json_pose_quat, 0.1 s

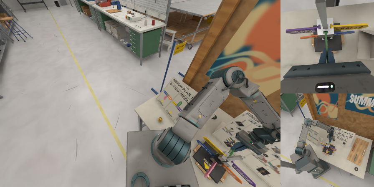R 42 -435 171, -23 35 -91, 84 54 0, 5. Base. Camera -2 146 834, 60 -3 -80, -6 -100 0
{"arm": {"position": [0.042, -0.435, 0.171], "rotation": [0.188, -0.467, -0.858, -0.100], "gripper": 0.005}, "base": [0.000, 0.000, 0.000]}

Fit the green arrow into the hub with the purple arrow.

{"arm": {"position": [0.042, -0.435, 0.170], "rotation": [0.187, -0.467, -0.858, -0.100], "gripper": 0.029}}
